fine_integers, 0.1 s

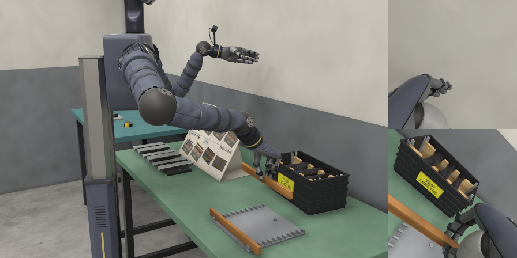R 475 -323 163, 0 -2 -100, 93 36 0, 8, tips 16 36 124, 24 58 125, 7 58 125, -10 42 56, -22 41 51. L 549 286 510, 68 -69 -24, -72 -70 -1, 96, tips 15 12 123, 21 -106 124, 4 -106 125, -13 -107 122, -28 -104 102. Base. Camera 161 -1454 637, 7 96 -26, 100 -7 -1
47490,-32258,16343,17669,25796,-205,770,1564,3564,12356,2371,5841,12513,675,5826,12510,-981,4216,5640,-2177,4113,5110,54922,28551,51005,19887,-8451,15572,9600,1501,1198,12309,2111,-10565,12424,398,-10619,12530,-1256,-10690,12154,-2814,-10438,10221,0,0,0

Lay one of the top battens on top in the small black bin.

52244,-28692,18429,17832,25552,-295,0,1618,4479,12040,2269,5279,12324,630,5296,12291,-1066,4287,5568,-2165,4179,5041,54937,28552,51006,19882,-8453,15568,9600,1501,1195,12310,2112,-10563,12425,398,-10616,12531,-1257,-10691,12154,-2814,-10437,10222,-1,0,-2
